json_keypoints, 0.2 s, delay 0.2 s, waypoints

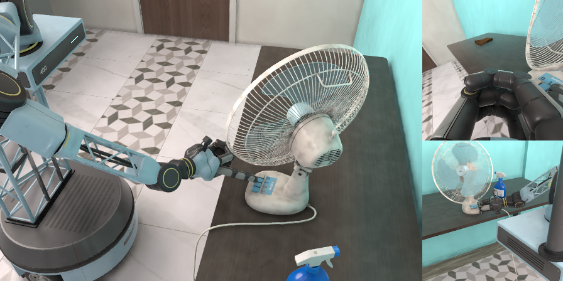R 775 -58 86, 55 79 -26, 78 -60 -19, 72, tips 0 30 123, 30 -25 119, 0 126 156, -30 -25 119. Camera 942 -992 976, -18 73 -66, 97 23 -1
{"arm": {"points": [709.7, -153.3, 117.8, 739.5, -30.3, 95.0, 811.3, -85.8, 77.0], "thumb": [0.0, 29.8, 122.7], "index": [30.3, -25.3, 119.4], "middle": [0.0, 125.6, 156.2], "ring": [-30.3, -25.4, 119.4]}}

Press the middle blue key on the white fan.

{"arm": {"points": [716.3, -148.9, 105.4, 746.5, -25.9, 82.5, 818.5, -82.2, 64.6], "thumb": [0.0, 29.6, 123.6], "index": [30.3, -25.3, 119.2], "middle": [0.0, 126.9, 155.2], "ring": [-30.3, -25.3, 119.3]}}
